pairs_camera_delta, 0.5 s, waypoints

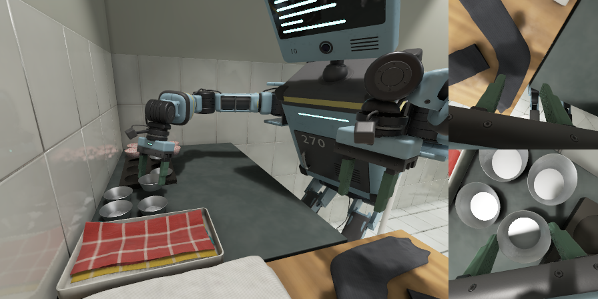R -229 89 667, -16 98 8, -87 -18 45, 77. L 254 86 394, -3 95 30, -51 -27 82, 55. Base. Camera 357, 3 -95 -30

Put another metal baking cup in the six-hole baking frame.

R: position x=-48 y=-47 z=+59 rotation rx=+0.0 ry=+0.0 rz=-0.2 grip=-3 | L: position x=+0 y=+0 z=+0 rotation rx=-0.1 ry=-0.1 rz=+0.2 | base forward=+1 left=+0 turn_left=+0.0
